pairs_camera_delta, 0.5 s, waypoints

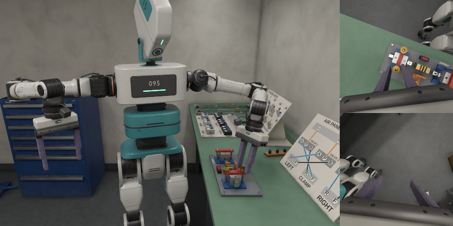R -378 169 819, 1 96 29, -77 19 -60, 100. L 309 230 974, -17 97 19, -47 -25 84, 36. Base. Camera 602, -2 -96 -29

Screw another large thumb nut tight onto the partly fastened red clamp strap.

R: position x=+0 y=+0 z=+0 | L: position x=+1 y=+1 z=+0 rotation rx=+6.3 ry=-4.1 rz=-12.2 grip=-22 | base forward=+0 left=+0 turn_left=+0.0
